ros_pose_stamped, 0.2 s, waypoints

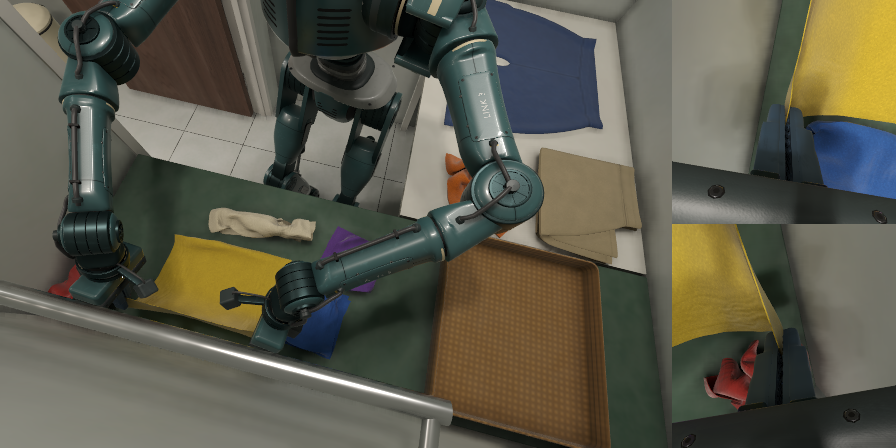R 691 -83 902, 43 -3 -90, 88 22 41, 2. L 616 186 905, 44 -20 -87, -89 -22 -40, 2. Base. Camera 571 290 1530, -33 -13 -93, -48 88 5
right_pose: {position: {x: 0.6909, y: -0.0830, z: 0.9017}, orientation: {x: 0.611, y: 0.760, z: 0.123, w: 0.182}}
right_gripper: {position: 0.0018}
left_pose: {position: {x: 0.6161, y: 0.1860, z: 0.9052}, orientation: {x: -0.744, y: 0.620, z: -0.242, w: 0.066}}
left_gripper: {position: 0.0017}
base: {forward: 0.0000, left: 0.0000, turn_left: 0.000}

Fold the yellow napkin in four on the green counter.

right_pose: {position: {x: 0.6969, y: -0.0820, z: 0.8957}, orientation: {x: 0.612, y: 0.757, z: 0.133, w: 0.186}}
right_gripper: {position: 0.0003}
left_pose: {position: {x: 0.6222, y: 0.1871, z: 0.8991}, orientation: {x: -0.741, y: 0.619, z: -0.249, w: 0.072}}
left_gripper: {position: 0.0000}
base: {forward: 0.0000, left: 0.0001, turn_left: 0.000}
